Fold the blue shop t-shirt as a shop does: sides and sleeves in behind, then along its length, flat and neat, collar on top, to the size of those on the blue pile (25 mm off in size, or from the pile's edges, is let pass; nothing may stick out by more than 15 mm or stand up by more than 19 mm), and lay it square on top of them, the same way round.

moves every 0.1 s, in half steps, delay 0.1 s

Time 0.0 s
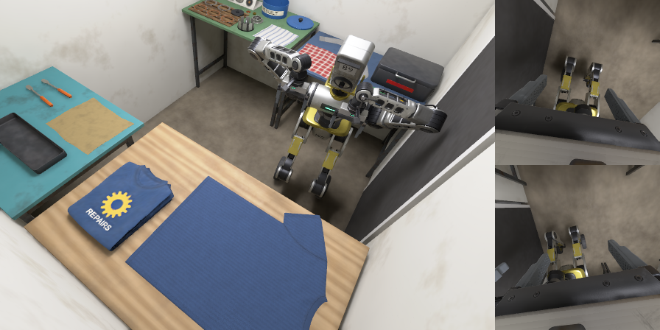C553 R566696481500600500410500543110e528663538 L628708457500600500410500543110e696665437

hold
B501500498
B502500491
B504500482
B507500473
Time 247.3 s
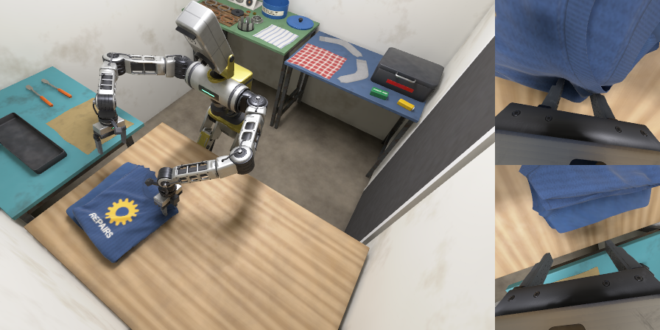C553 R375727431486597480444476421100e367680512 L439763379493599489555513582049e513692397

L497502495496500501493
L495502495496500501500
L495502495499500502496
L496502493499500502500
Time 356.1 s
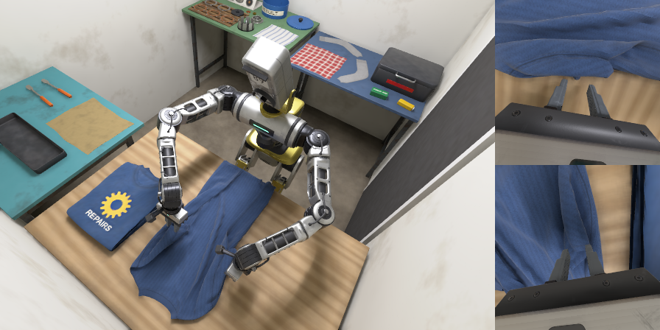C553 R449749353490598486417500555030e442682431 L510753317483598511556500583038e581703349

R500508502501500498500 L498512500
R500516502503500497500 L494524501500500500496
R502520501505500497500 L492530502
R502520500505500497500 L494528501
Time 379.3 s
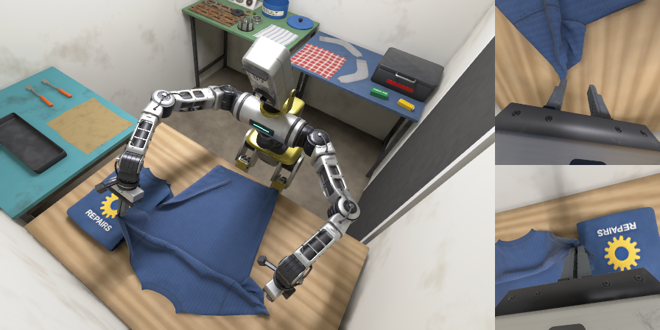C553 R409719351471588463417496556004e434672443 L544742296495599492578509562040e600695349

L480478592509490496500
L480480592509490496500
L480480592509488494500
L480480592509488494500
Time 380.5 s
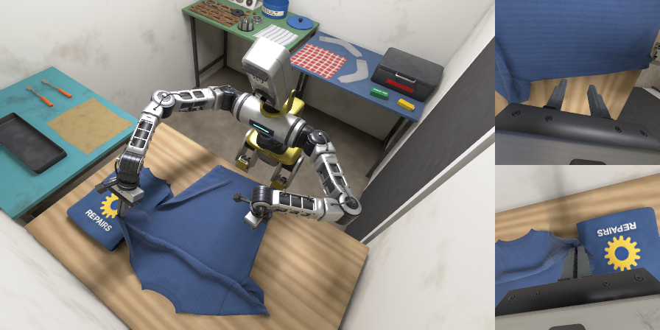C553 R409719351471588463417496556004e434672443 L530729352505600507562492578040e598689348

hold
hold
hold
L496506534502498500500
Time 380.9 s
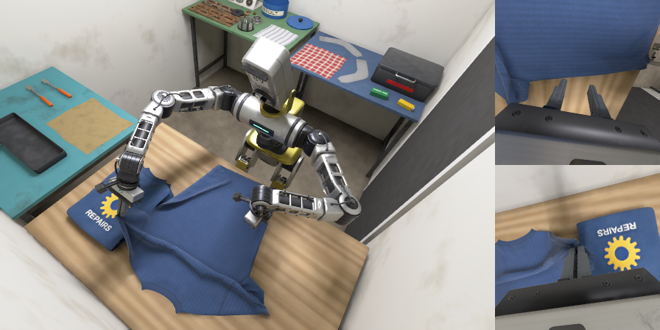C553 R409719351471588463417496556004e434672443 L530729352505600507562491578040e598689348

L492514568505498497500
L490516583505498495500
L492516582505496497500
L492516582505496497500
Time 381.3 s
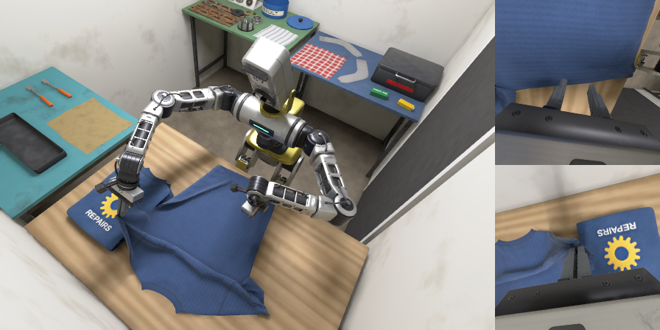C553 R409719351471588463417496556004e434672443 L528732366508599510561487578040e594690348

L492516582505498497500
L492516582507498496500e459502502
L492516582507496496500e459504500
L493516580505496497500e453504503
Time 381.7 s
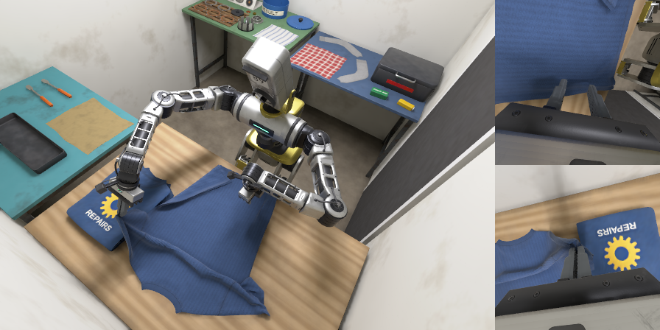C553 R409719351471588463417496556004e434672443 L526736384510598515558482579040e587692348

L494516582505498495500
L492516582507498496500
L491516581507496496500
L491516581505496497500
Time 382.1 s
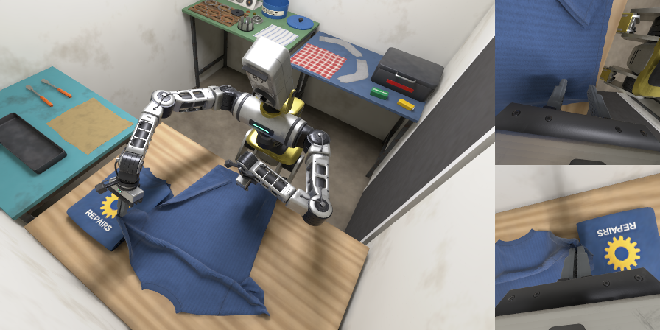C553 R409719351471588463417496556004e434672443 L523739402513597519556477580040e576693348

L492514576505498497500
L495508547
hold
L500500502
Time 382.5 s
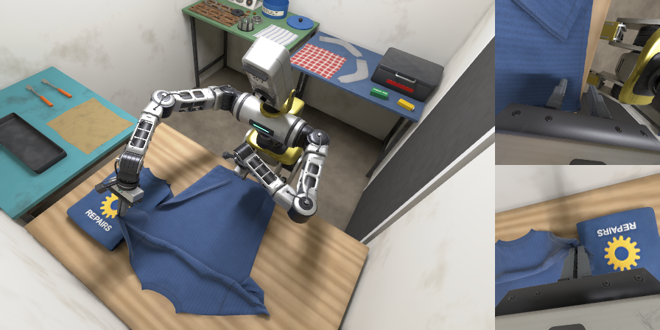C553 R409719351471588463417496556004e434672443 L522742415514597522554474580040e564695351

L500500500
L498502500500498500500
L496512507496496501500
L490524519493496504500
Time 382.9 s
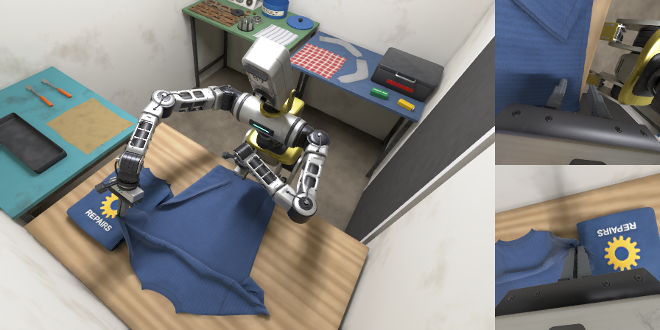C553 R409719351471588463417496556004e434672443 L521743415514597521553475581040e563696351

L487528524491494506500
L489528523491494506497
L489528521491494504500
L487528522491494504500
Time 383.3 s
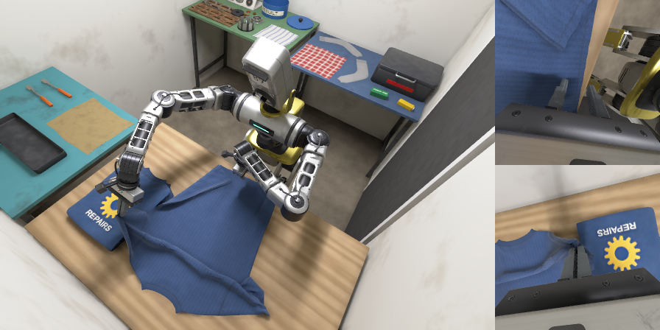C553 R409719351471588463417496556004e434672443 L519748420510598516551482584037e558697353

L487528522491494506500
L489528521491494506500
L494526516491496506500
L497524511491496506497
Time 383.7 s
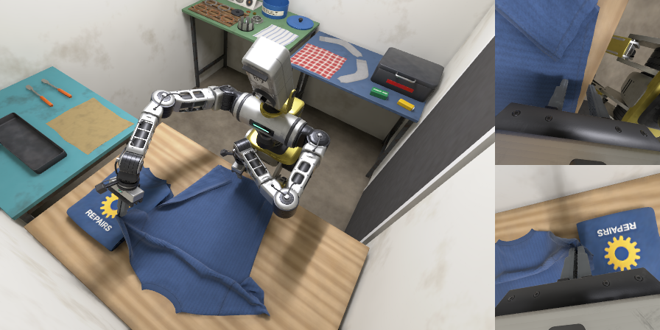C553 R409719351471588463417496556004e434672443 L516755425505600508547491588037e550699358

L498522509491496506497
L498522507491498506500
L498524507491498506500
L498522507491498506500e482498511
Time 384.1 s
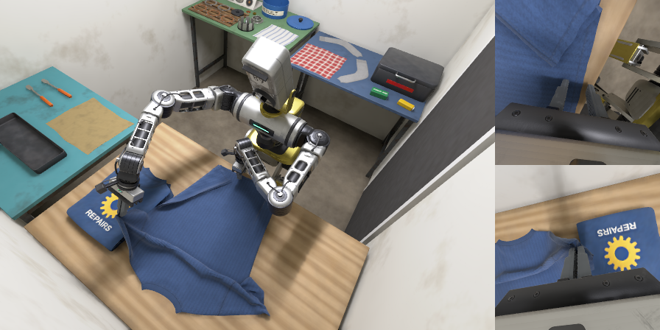C553 R409719351471588463417496556004e434672443 L516760426501600502546498589034e547700360

L499512504495498503500
hold
L500500500
hold
hold
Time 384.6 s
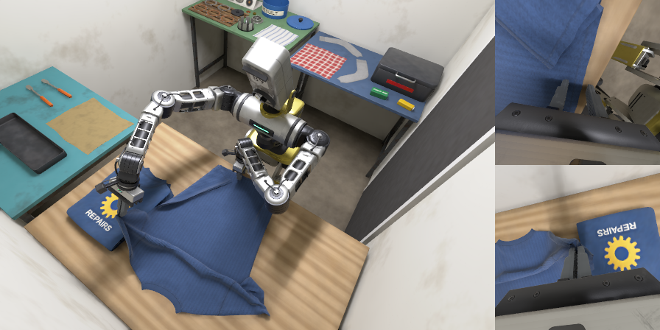C553 R409719351471588463417496556004e434672443 L515762427499600499545502589034e544700361

L500504500
L500512500
L500516500
L502512500
L502508500
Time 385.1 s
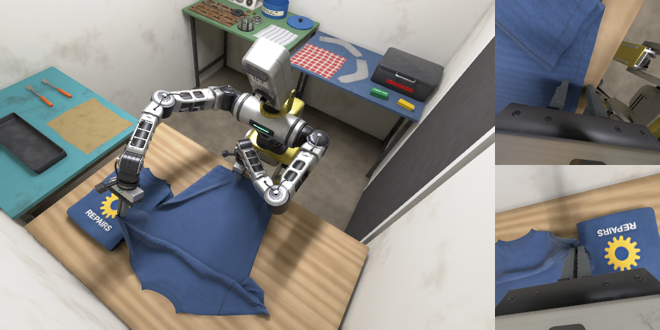C553 R409719351471588463417496556004e434672443 L515764427499600499545502589034e544701361

hold
L500506500
hold
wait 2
L500504498501500498495
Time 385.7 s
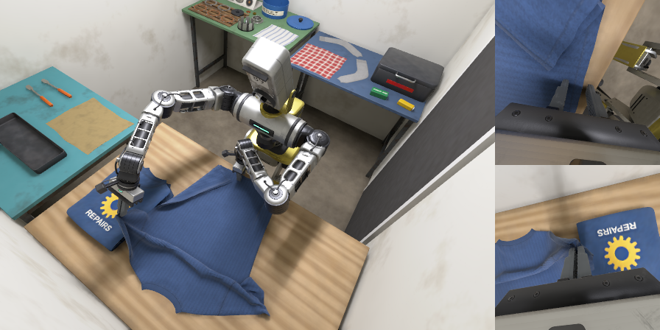C553 R409719351471588463417496556004e434672443 L515764427499600498545502589034e544701362

L499504496502500500491
L499506496
L499506496500500500492
L499506496500500498500
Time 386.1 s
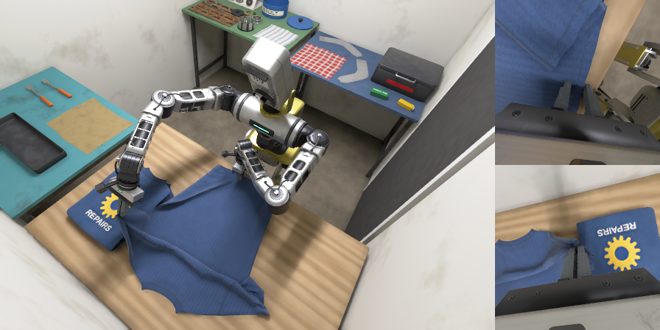C553 R409719351471588463417496556004e434672443 L515764426498600498545502589017e544701361

L501506498501500498496
L499506496
L499506496500500500495
L499506494500500500500
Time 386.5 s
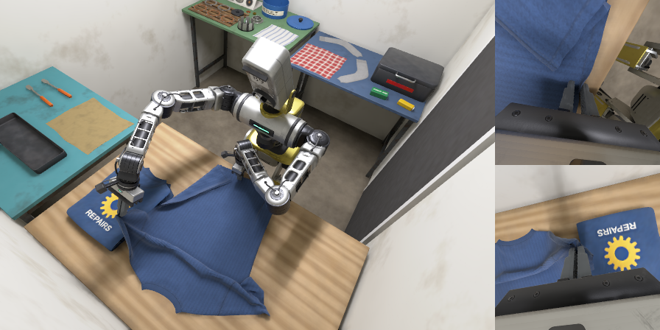C553 R409719351471588463417496556004e434672443 L515764425499600499545502589009e545701361

L499506496500500500497
L499506494
hold
L499506494
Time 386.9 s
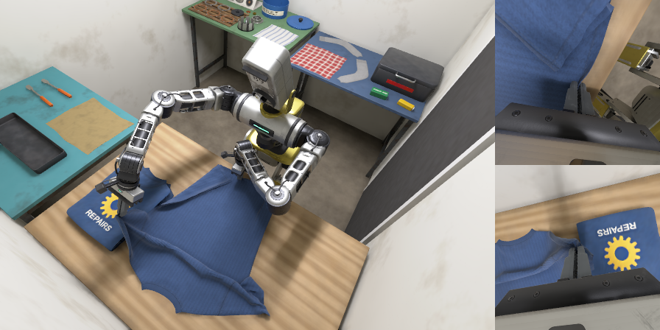C553 R409719351471588463417496556004e434672443 L514764425498600498545502589003e545700361

hold
hold
hold
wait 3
R494504491498500500500 L501504496
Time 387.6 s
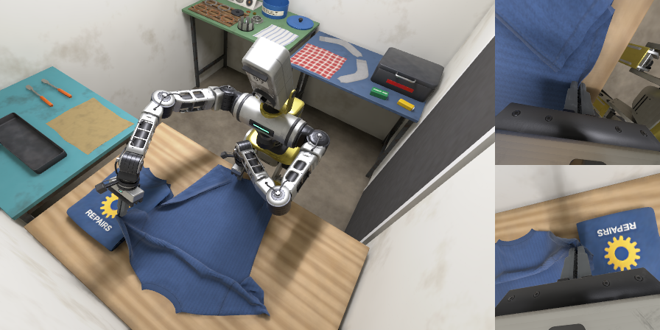C553 R409719351471588463417496556004e434672443 L514764424498600499545502589003e546700360

R487508481495500503500 L501502498
R484510477495500503500 L501500498
R484510479495500503500 L502498500
R484508479495498503500 L502496500
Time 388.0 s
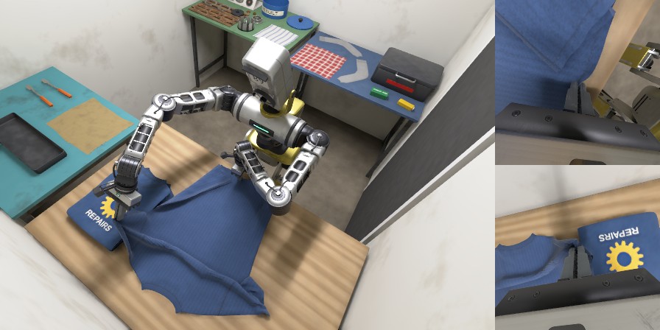C553 R406721347470586460417497556004e436675440 L514763424499600499545502589003e546700360

R484508479495498503500 L500496500
R490504486
hold
R500500500
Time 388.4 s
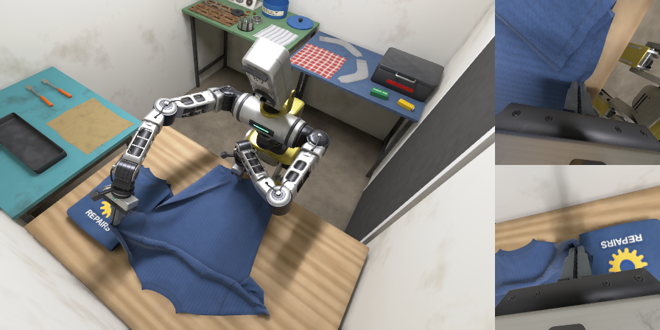C553 R404722344469585458417497555004e437677437 L514763424499600499545502589003e546700360

hold
L500500500
B496500500
B485500500
B470500500
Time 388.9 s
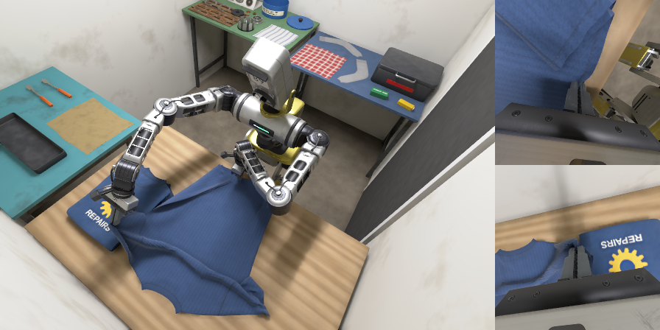C553 R404722344469585458417497555004e437676438 L514763424499600499545502589003e546700361

B461500500
B462500500
L500500500 B474500500
hold
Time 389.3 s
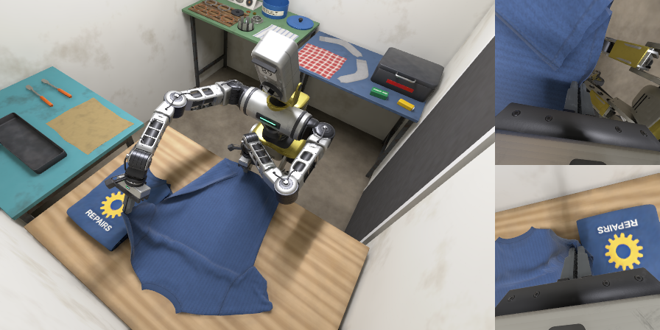C553 R412722357469585457417497555004e445676450 L523763437499600498545502589003e554700373

hold
hold
hold
hold
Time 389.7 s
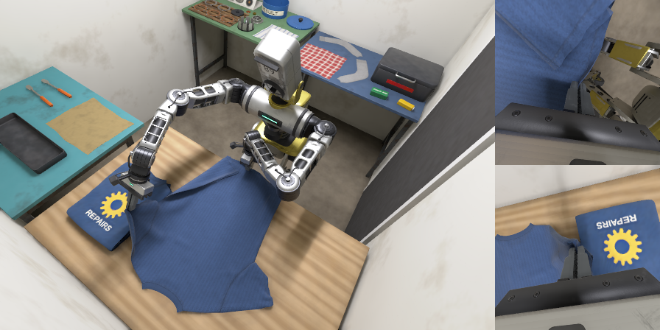C553 R413722358469585458417497555004e446677452 L524763438499600498545502589003e555700375

hold
hold
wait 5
L500500502500500500512
L503498503500500500527
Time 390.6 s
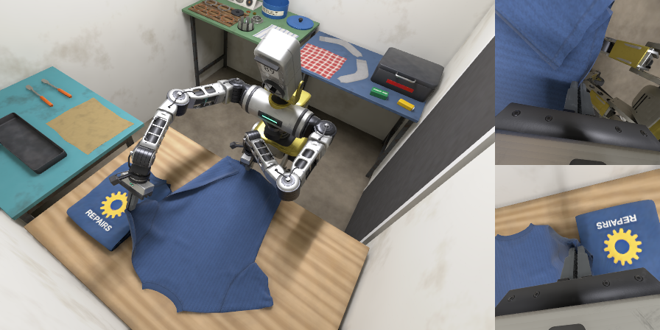C553 R414722358469585458417497555004e446676452 L524763439499600498545502589003e555700375

L503498503
L503496503500500500503
L502480501503502497500
L501464498509504494500
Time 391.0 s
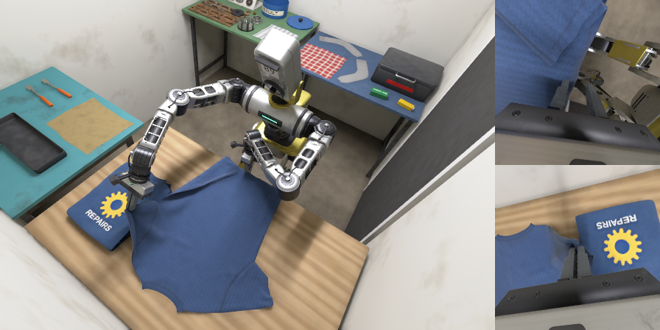C553 R413722358469585458417497555004e446676452 L524761439499600500545501589033e555699375

L499456496511506493500
L500456494509506494504
L508458473507504494500
L513458453505504497500
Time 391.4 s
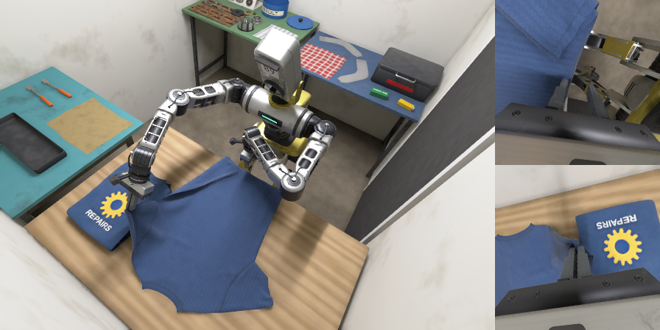C553 R413722358469585457417497555004e446677452 L525751437504600506549492587037e560695371

L515458445503506497500
L515458443503506497500
L515458443503506497500
L516460442503506497503
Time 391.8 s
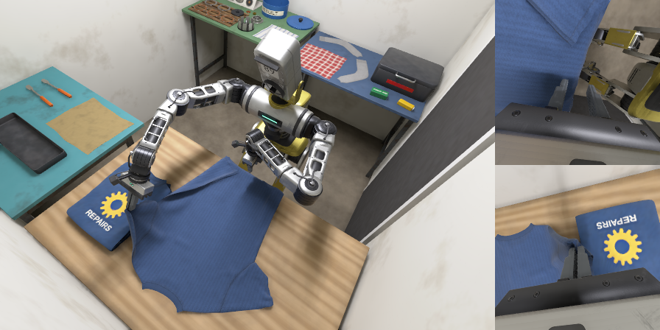C553 R414722358469585457417497555004e446677452 L529742424506599509552489585037e574691366

L516460442503506497500
L514460441504506499500
L511466429500502500500
L512474417496500501500
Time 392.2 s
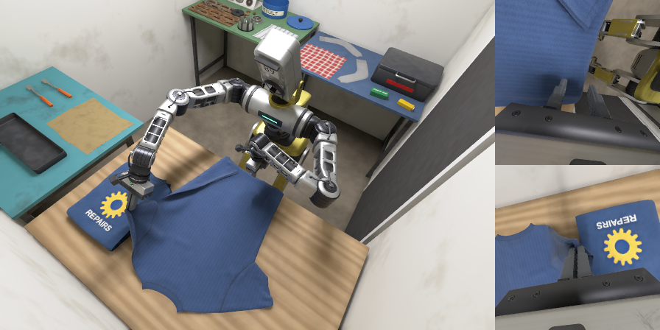C553 R414722358469585457417497555004e446677452 L532733411507599511555487582040e587688363

L510478409495500503500
L510478409495500503500
L510478409495500503500
L508478409493500504500
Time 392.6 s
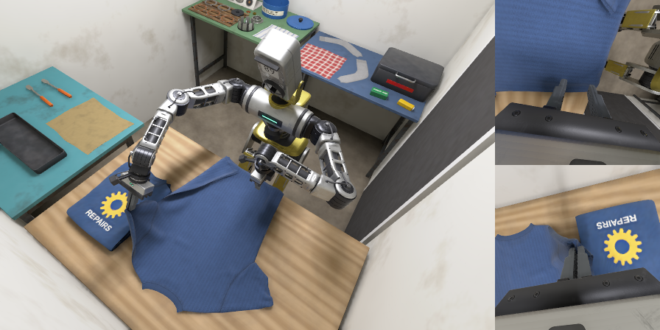C553 R414722358469585457417497555004e446677452 L535729393505600508555490583040e597688362

L508478409493500504500e538486503
L510476409494500501500
L510476409495500503500
L510478409495500503500
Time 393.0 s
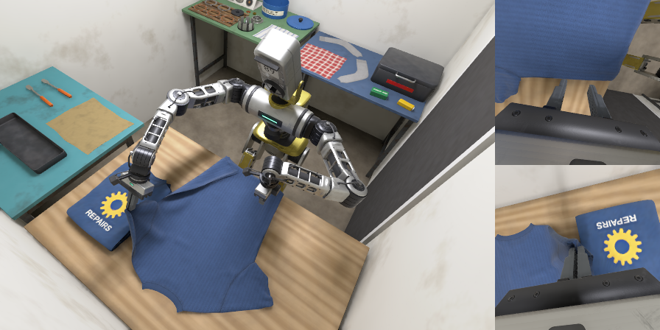C553 R414722358469585457417497555004e446676452 L538724373503600504556495583040e605686363

L510478409493500504500e520478505
L508480418e514474505
L506486449496500501500
L501496481
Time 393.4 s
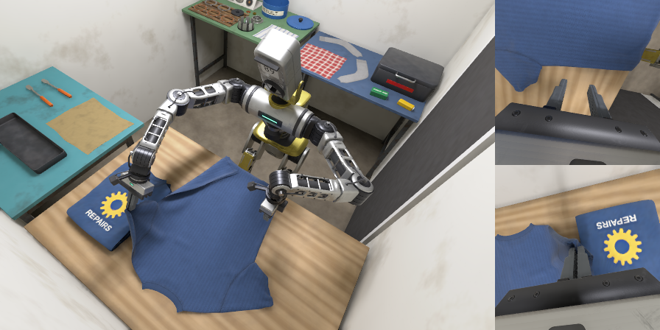C553 R414722358469585457417497555004e446676452 L540719355500600501556499583040e609682364

hold
hold
hold
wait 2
R503500503 B502500500
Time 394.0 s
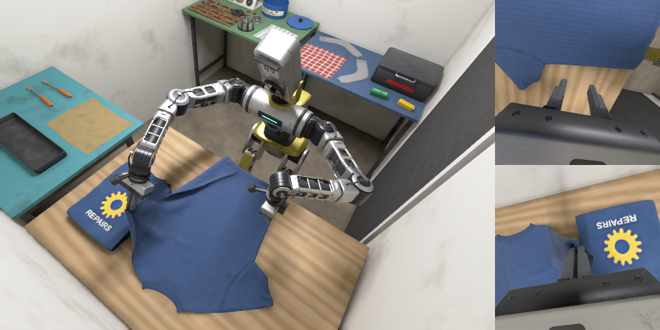C553 R414722358469585458417497555004e446676452 L540719354501600500556499583040e609682364

R506500507 B504500500
R507500511 B507500500
R510500516 B509500500
R513500517 B511500500
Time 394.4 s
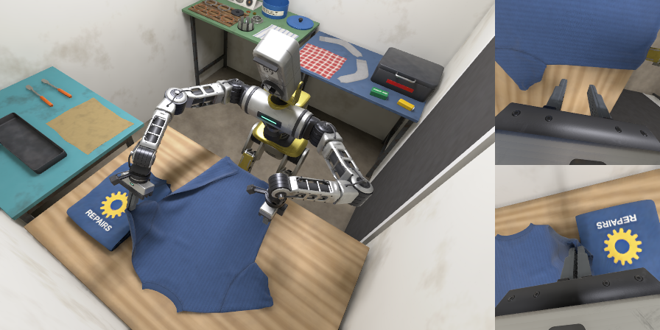C553 R414722358469585457417497555004e444676453 L539719353501600500556500583040e608682363

R514500521 B513500500
R516500523 B515500500
R516500523 B515500500
R516500523 B515500500
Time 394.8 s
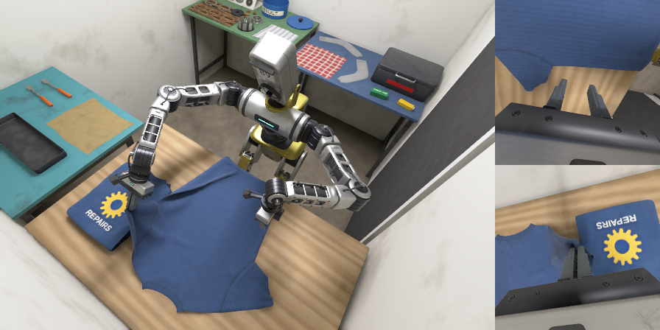C553 R414722358469585457417497555004e438674454 L536719348501600500556499583040e605682358

R516500523 B514500500
R514500521 B513500500
R513500519 B511500500
R512500516 B509500500
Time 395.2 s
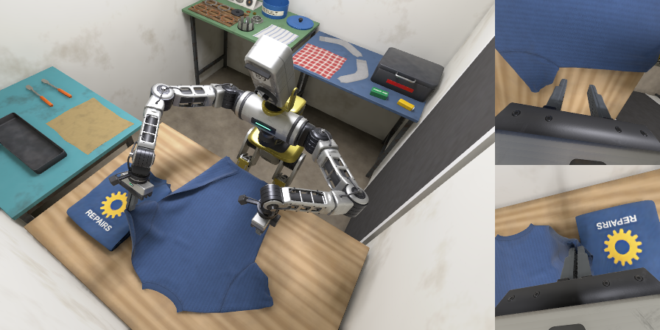C553 R413722358469585457417497555004e432673454 L533719343501600500556499583040e602682353

R509500512 B507500500
R504500507 B505500500
hold
hold
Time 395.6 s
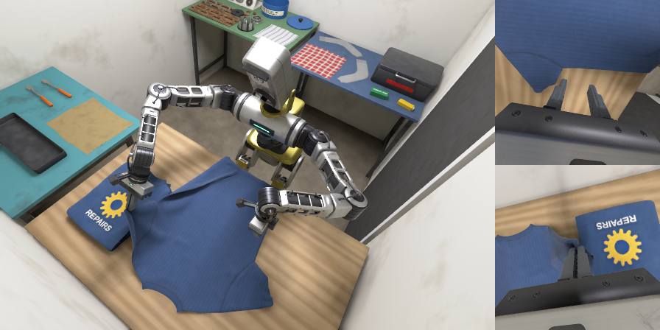C553 R413722358469585458417497555004e429672454 L531719340501600500556499583040e600682350

hold
R502500500
hold
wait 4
R514490490500500498500 L505504486500494500500
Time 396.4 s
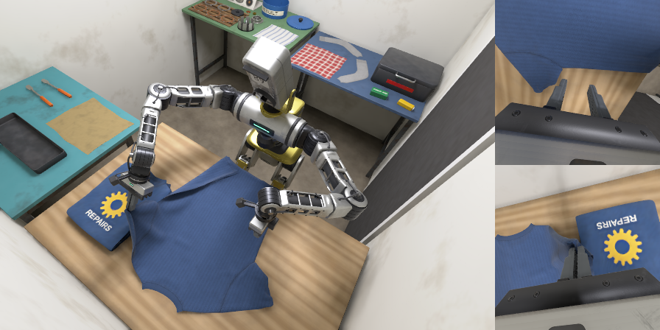C553 R413722358469585458417497555004e429672453 L531719340501600500556499583040e600682350

R526480481499500494500 L508506475499486502500
R532474478499500494500 L511508470499484502500
R532474480499500494500 L511508468499484502500
R532474480499500494500 L509508469499484502500
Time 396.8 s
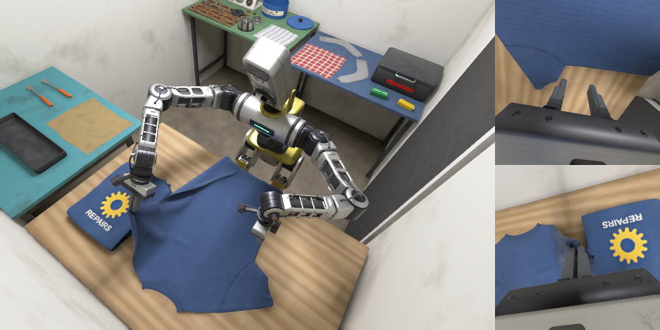C553 R419718355472586457417500555004e431670450 L533720335499600499548501588040e602683350

R532476478498500492500 L509508471499486502500
R537482474498500492500 L509508471497486503500
R542488471497500495500 L509508471496484501500
R544490470495500495500e517490477 L511508470498484500500
